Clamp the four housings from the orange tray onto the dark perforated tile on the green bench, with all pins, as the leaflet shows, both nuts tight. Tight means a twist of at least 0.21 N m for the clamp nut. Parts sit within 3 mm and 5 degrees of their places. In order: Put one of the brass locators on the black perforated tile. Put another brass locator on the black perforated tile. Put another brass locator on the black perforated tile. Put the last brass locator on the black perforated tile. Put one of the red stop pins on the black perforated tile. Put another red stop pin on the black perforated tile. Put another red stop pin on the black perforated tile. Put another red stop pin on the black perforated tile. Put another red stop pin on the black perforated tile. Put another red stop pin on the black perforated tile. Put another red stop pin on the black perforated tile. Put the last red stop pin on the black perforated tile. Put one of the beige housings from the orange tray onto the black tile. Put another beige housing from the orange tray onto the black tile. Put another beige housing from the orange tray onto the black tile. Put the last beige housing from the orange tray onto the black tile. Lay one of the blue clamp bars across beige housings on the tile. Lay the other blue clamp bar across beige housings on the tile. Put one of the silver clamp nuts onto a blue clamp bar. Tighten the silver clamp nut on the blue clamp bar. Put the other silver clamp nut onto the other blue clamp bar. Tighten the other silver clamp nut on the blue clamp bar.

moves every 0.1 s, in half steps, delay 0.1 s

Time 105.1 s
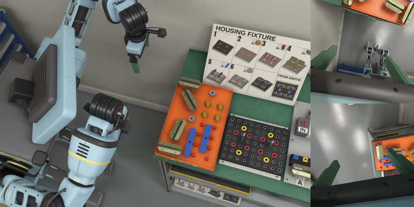C563 R452739337500600500526500597110e419719277 L468736413501600500475500403110e421701472

hold
B500499501
B501497505
B502494510
B502492515
B503489520
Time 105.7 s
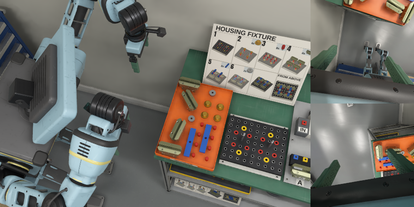C563 R453739337500600500524500597110e421719277 L467736414501600500477500403110e418701472

B504486525
B504483530
B505481535
B506478539
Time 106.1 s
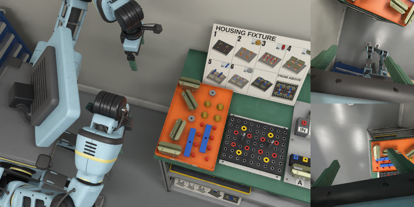C563 R455739339500600500516500599110e429719276 L463736417501600500485500401110e409701470

B507476543
B508474546
B508472549
B509471553
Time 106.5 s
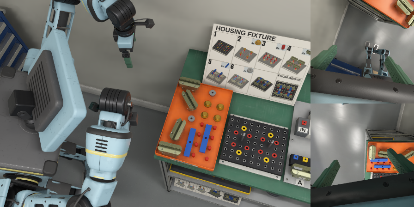C563 R459739342500600500502500600110e442719277 L456736420501600500499500400110e395701466

B510469557
B510467559
B510466562
B511465564
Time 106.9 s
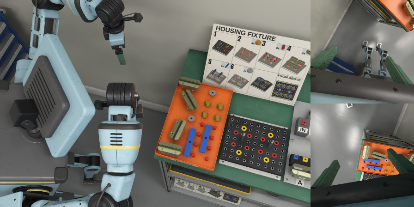C563 R463739348500600500484500599110e459719280 L446736424501600500517500401110e378701457

B512464566
B512463568
B512462568
B512462568
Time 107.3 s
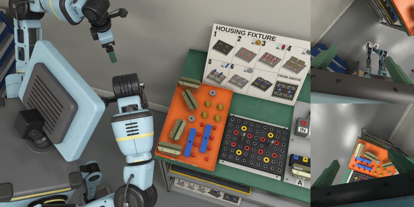C563 R466739354500600500464500593110e476719288 L434736425501600500536500407110e360701444

B512462569
B512462570
B512462569
B512462569
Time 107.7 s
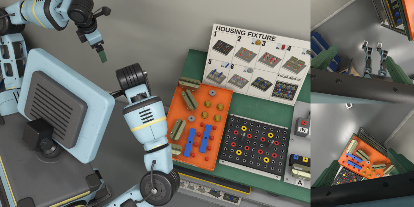C563 R468739362500600500445500584110e492719299 L422736425501600500556500417110e345701427

B511463567
B511463566
B511465563
B511465563
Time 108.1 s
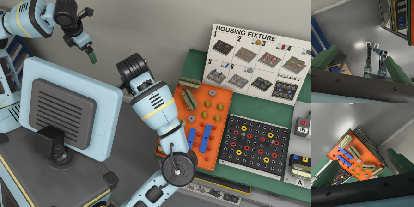C563 R469739369500600500429500571110e505719313 L410736421501600501571500430110e335701408

B510467559
B509469556
B509470554
B508472550
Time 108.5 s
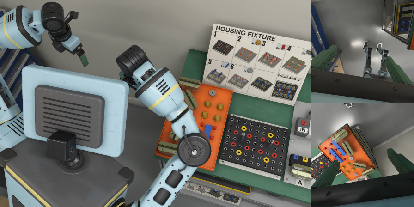C563 R468739376500600500418500557110e513719326 L401736416501600501583500444110e330701391

B508474547
B507477543
B506479539
B505481534
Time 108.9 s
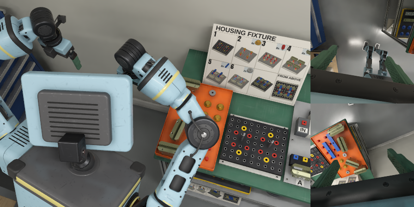C563 R466739381500600500410500544110e518719338 L395736412501600501590500456110e327701377

B505483530
B504486525
B503489520
B502491515
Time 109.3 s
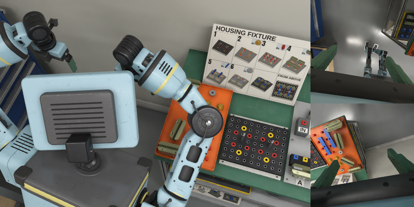C563 R465739384500600500407500537110e520719345 L391736408500600501593500464110e327701368

B501494511
B501497506
hold
hold
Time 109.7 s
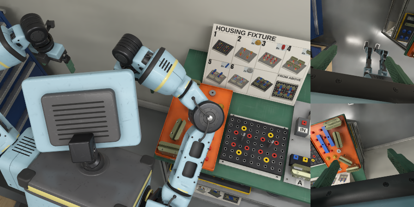C563 R464739385500600500406500534110e521719347 L390736407500600501594500467110e327701366

hold
hold
hold
hold
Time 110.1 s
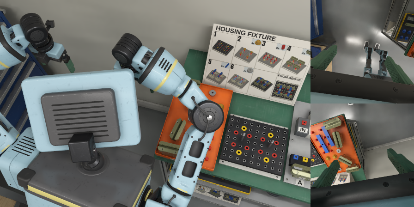C563 R464739385500600500406500534110e521719347 L390736407500600501594500467110e327701366

hold
R514512500500498500496e515498492
R532526500500496500487e535498480
R558542502500494500500e555496465
R578558503500492500491e569498455
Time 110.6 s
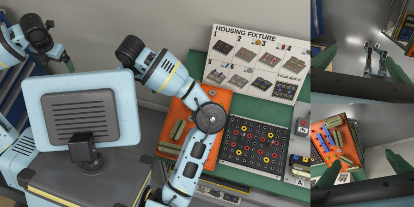C563 R469743385500600500405500532097e528719342 L390736407500600501594500467110e327701366

R591568502500490500500e576520458
R593570502500488500490e573542465
R594574503500488500500e569552467
R594572503500490500491e566552462
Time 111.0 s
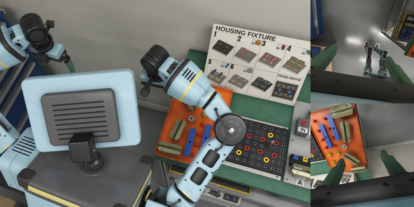C563 R489758386500600500403500524078e544726334 L390736407500600501594500467110e327702366

R594570503500490500500e558548461
R594572503500488500490
R593572502500488500500
R594572503500490500491
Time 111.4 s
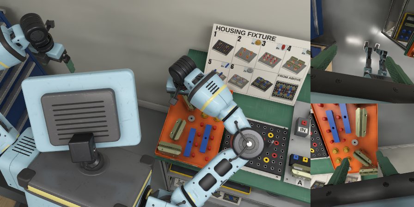C563 R510774386500600500401500516059e556738325 L390736407500600501594500467110e327701366

R594572503500490498500
R594574503500490498491
R591574502500490500500e525534465
R584574503500490500497e521532466
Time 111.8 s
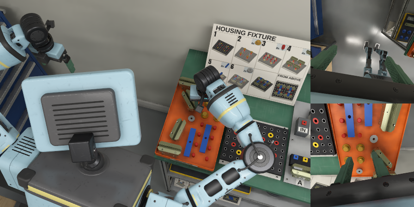C563 R531791387500600500400500508041e563747316 L390736407500600501594500467110e327701366

R562574502500492498500e513532482
R538572501500496498500e508526489
R518556500500498500500
R506536499
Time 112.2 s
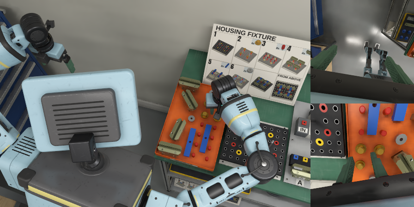C563 R543806387500600500400500503038e565753314 L390736407500600501594500467110e327701366

R502518500
hold
hold
R498500500
R498502500500500500497
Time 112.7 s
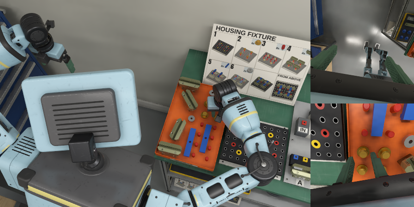C563 R543810387500600500400500503038e565754313 L390736407500600501594500467110e327701366

R498510500
R498522500
R498530500500500500495
R498532502
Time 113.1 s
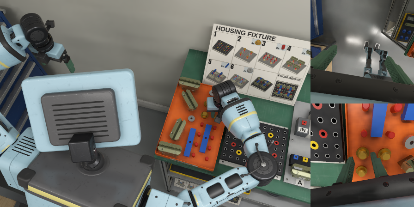C563 R543813387500600500400500503038e565756314 L390736407500600501594500467110e327701366

R498522502
R500512500
hold
hold
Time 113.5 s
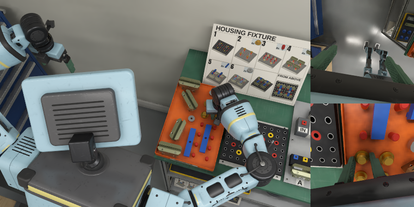C563 R542817387500600500400500503033e565757314 L390736407500600501594500467110e327701366

R500500500502500500467
hold
hold
hold
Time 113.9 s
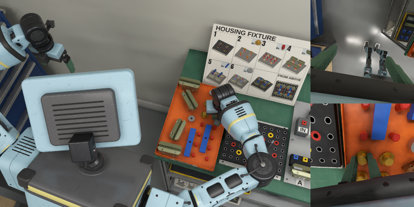C563 R542817387500600500400500503023e565757313 L390736407500600501594500467110e327701366

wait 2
R500488500
R500474500
R500458500
R502452498
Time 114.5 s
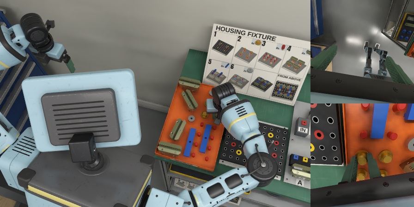C563 R543812387500600501400500503023e565756313 L390736407500600501594500467110e327701366

R517458494498498500500
R536468487498494500500
R562482476500492500500e512488467
R585492467500488498500
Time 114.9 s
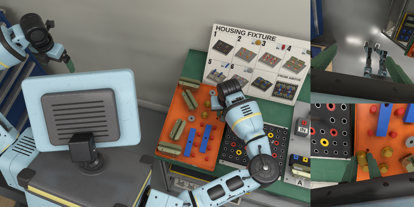C563 R550805384500600500400500499023e567753309 L390736407500600501594500467110e327701366

R602498461500486500500
R609500458500486500500
R613498457500486498500
R611498456500484498500
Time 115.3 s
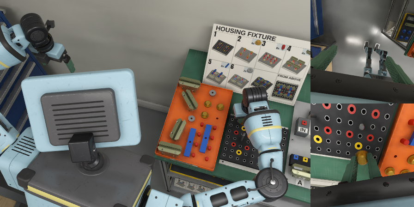C563 R574805375500600500401500488023e570754298 L390736407500600501594500467110e327701366

R602496461500486500500e506496473
R589500466500488500500e504494484
R566514475500490498500
R549530480500494498500
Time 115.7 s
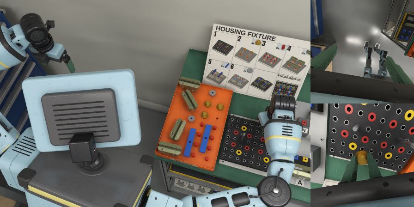C563 R593806367499600500402500478023e571754294 L390736407500600501594500467110e327702366

R526536489
R508530497
R500518502
hold
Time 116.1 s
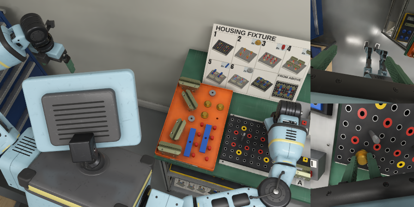C563 R597812366500600500403500477023e571756293 L390736407500600501594500467110e327702366

hold
R500498500500498500500
hold
hold
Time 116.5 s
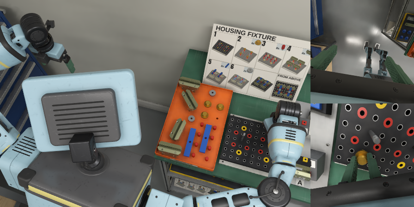C563 R597812366500600500403500476023e571756293 L390736407500600501594500467110e327702366

R498500500
hold
R500502500
R500506500500500502500
R500508500
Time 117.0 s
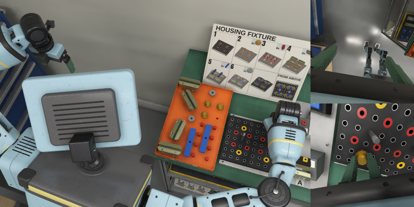C563 R597813366500600500403500476023e571757293 L390736407500600501594500467110e327702366

R500508500
R500508500
R500508500
R500508500
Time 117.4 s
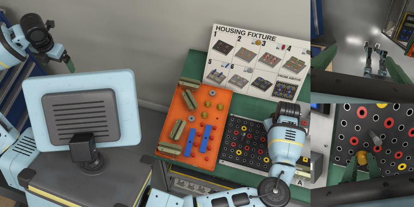C563 R597815366499600500403499476023e571757293 L390736407500600501594500467110e327702366

R500508500
R500508500
hold
R500502500
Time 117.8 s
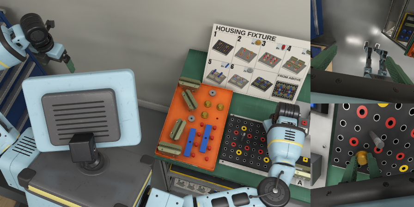C563 R597816366499600500403499476023e571758294 L390736407500600501594500467110e327702366

hold
hold
R500502500500500500515
R500502500500500500510
hold
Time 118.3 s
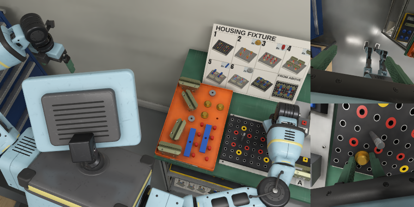C563 R597817366499600500403499476034e571758294 L390736407500600501594500467110e327702366

hold
R500490500
R500474500
R498460502
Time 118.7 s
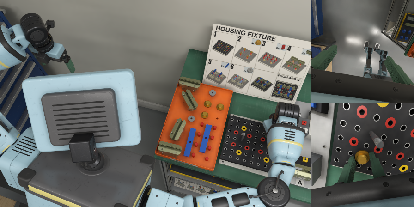C563 R597814366499600500403499476033e571757293 L390736407500600501594500467110e327702366

R494452503
R482456512500498500500
R467476524500496500500
R446492539500494500500e495490525
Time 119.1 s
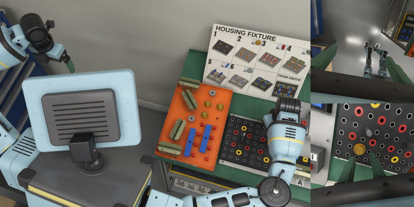C563 R593806369499600501403500475033e571755295 L390736407500600501594500467110e327702366

R424498552500492500500e491488535
R411500563500490500503
R407504564500488500500
R407502564500488500500
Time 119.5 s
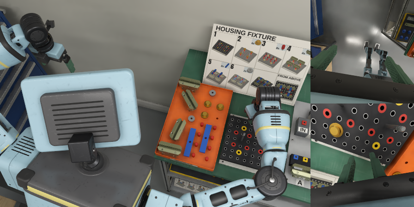C563 R574806381500600500405500468036e568754305 L390736407500600501594500467110e327701366

R407500564500488500500
R409500560500490500500e473490565
R418500556500490500500
R431506547500492500500
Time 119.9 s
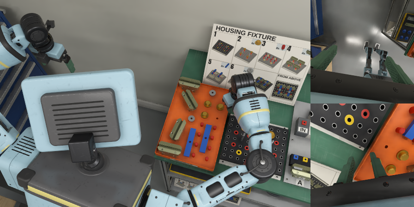C563 R555806395500600500408500460036e562753319 L390736407500600501594500467110e327701366

R447520537500494500500
R467528524
R485530510502498500500
R496522501
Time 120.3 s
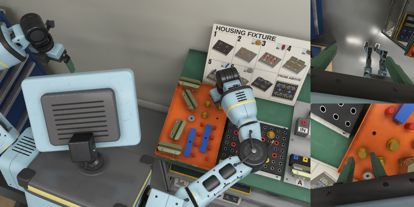C563 R547811401500600500410500457036e559755325 L390736407500600501594500467110e327701366

R500510500
hold
hold
hold
R500514500500500500497
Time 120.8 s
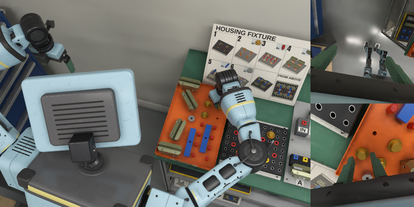C563 R547812401500600500410500457036e559756325 L390736407500600501594500467110e327701366

R500526500
R500526500
R502516500
R500508500
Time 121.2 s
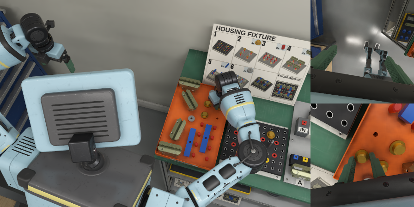C563 R547817401500600500410500457033e559758325 L390736407500600501594500467110e327701366

hold
hold
R500500500500500500467
hold
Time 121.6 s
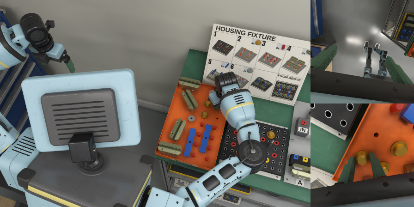C563 R547817401500600500410500457030e559758325 L390736407500600501594500467110e327701366

hold
hold
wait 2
R500488500
R500474500
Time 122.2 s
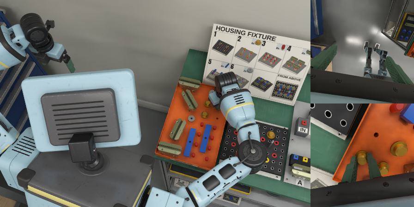C563 R547817401500600500410500457023e559758325 L390736407500600501594500467110e327701366

R500458500
R500446500e497468504
R504430497
R510426487498498500500
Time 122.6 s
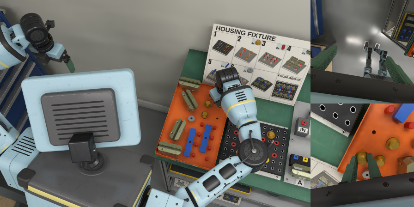C563 R547805400500600501410501457023e559752324 L390736407500600501594500467110e327701366

R523444467
R538462445500496502500
R553480422500494502500
R563488410500492500500
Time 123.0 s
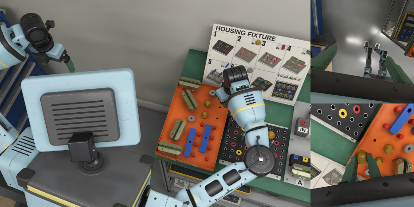C563 R555796389500600500411500454023e565750313 L390736407500600501594500467110e327701366

R565492406500492500500
R565492404498494500500
R566492402498494500500e521502404
R565492404500492500500
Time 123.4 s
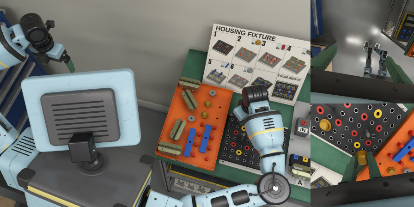C563 R569794368500600500414500450023e571751292 L390736407500600501594500467110e327701366

R568494402500492500500
R568500402498492500500
R560522411498494500500
R551550424498494500500
